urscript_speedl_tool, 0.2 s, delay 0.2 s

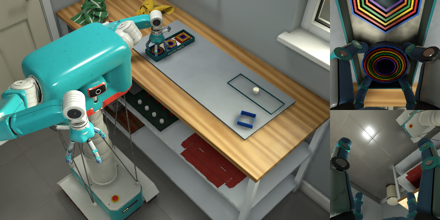R -285 1071 789, 0 100 0, 74 0 67, 126, tips 0 -73 123, 72 0 123, 0 72 123, -72 0 123. L -65 1418 1718, 0 100 0, 100 0 -9, 74, tips 0 44 123, 44 0 123, 0 -43 123, -43 0 123. Base. Camera 1459, -1 75 67, 100 2 0

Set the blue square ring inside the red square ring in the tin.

speedl(in_tool([0.000, 0.000, 0.000, 0.00, 0.00, 0.00]), a=5) # right
rq_move(0) # right
set_thumb([0.000, 0.000, 0.000]) # right
set_index([0.000, 0.000, 0.000]) # right
set_middle([0.000, 0.000, 0.000]) # right
set_ring([0.000, 0.000, 0.000]) # right
speedl(in_tool([-0.001, 0.001, -0.054, 0.00, 0.00, 0.00]), a=5) # left
rq_move(91) # left
set_thumb([0.000, 0.000, 0.000]) # left
set_index([0.000, 0.000, 0.000]) # left
set_middle([0.000, -0.005, 0.000]) # left
set_ring([0.000, 0.000, 0.000]) # left
set_base([0.000, 0.000, 0.00])
